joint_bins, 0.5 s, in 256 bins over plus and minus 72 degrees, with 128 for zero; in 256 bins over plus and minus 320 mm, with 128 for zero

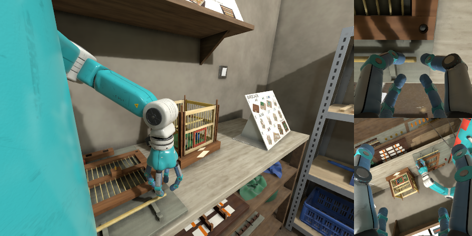R joints 62 63 -20 109 124 -97 -49, 369 -202 435, -15 62 -77, -39 68 62, 126, tips 0 -73 123, 72 0 123, 0 72 123, -72 0 123. L joints 33 82 -65 128 -115 66 103, 289 371 56, 0 0 -100, 71 71 -1, 34, tips 0 24 123, 24 0 124, 0 -24 124, -24 0 123. Torso joints 512. Base. Head 55 16. Camera 130 77 354, 55 79 -28, 82 -57 0

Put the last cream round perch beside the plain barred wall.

128 127 127 127 128 128 127 255 128 128 128 128 128 128 128 128 128 128 128 128 128 127 128 127 129 128 127 70 128 128 128 128 128 128 128 128 128 128 128 128 128 97 128 128 128 128
